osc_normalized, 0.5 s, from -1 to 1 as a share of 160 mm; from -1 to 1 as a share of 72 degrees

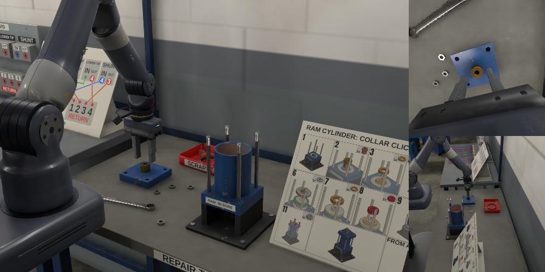R 487 73 75, 0 0 -100, 0 100 0, 46. Base. Camera -528 -850 665, 77 53 -36, 57 -82 -2

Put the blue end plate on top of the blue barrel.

[-0.003, 0.003, -0.144, 0.000, 0.000, 0.000, 0.16, 0.000, 0.000, 0.000]
